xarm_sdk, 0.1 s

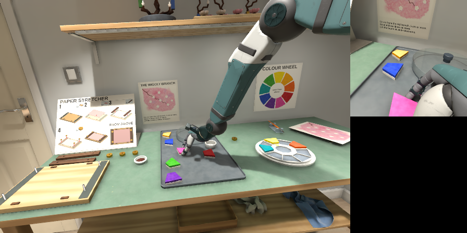R 750 31 23, 34 45 -83, 80 -60 0, 25, tips 15 18 124, 15 73 125, 6 43 67. Base. Camera 212 423 406, 79 -53 -31, -57 -82 -6
arm.set_servo_cartesian([750.3, 31.4, 23.0, 179.8, -34.1, 53.3])
arm.set_gripper_position(222)
arm.move_thumb(14.7, 18.3, 124.2)
arm.move_index(14.7, 73.4, 124.9)
arm.move_middle(6.4, 43.4, 67.2)
base.move(0.0, 0.0, 0.0)

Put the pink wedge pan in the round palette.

arm.set_servo_cartesian([749.7, 30.6, 22.3, 180.1, -42.0, 48.1])
arm.set_gripper_position(93)
arm.move_thumb(15.3, 23.8, 123.5)
arm.move_index(15.2, 68.1, 124.2)
arm.move_middle(6.4, 43.4, 67.1)
base.move(-0.1, 0.0, 0.0)
